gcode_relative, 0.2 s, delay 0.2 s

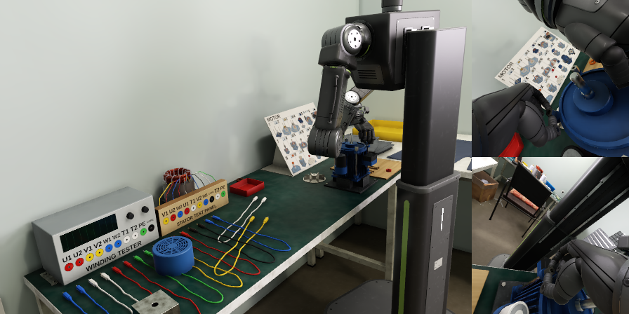R 217 -103 169, -10 3 -99, -95 28 10, 3, tips 15 27 90, 16 49 91, 6 37 60, -8 34 54, -18 33 49. L 292 13 167, 10 -3 -100, -96 27 -10, 2, tips 15 -28 89, 15 -50 91, 5 -36 60, -8 -34 54, -18 -33 48. Base. Camera -779 1151 627, 81 -50 -29, -55 -83 -8

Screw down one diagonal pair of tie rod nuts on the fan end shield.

T1 G91 G1 X1.4 Y-0.1 Z-0.8 A-0.2 B0.0 C-23.4 S0.0
T1 M100 (thumb) 0.1 1.4 -0.6
T1 M100 (index) 0.3 -1.5 -0.6
T1 M100 (middle) 0.0 0.0 -1.4
T1 M100 (ring) 0.0 0.0 -1.4
T1 M100 (little) 0.9 0.0 -1.2
T2 G91 G1 X0.1 Y-1.4 Z-0.7 A0.1 B0.2 C-23.6 S0.0
T2 M100 (middle) 0.0 0.0 -1.6
T2 M100 (ring) 0.0 0.0 -1.1
T2 M100 (little) -0.2 0.0 -1.0
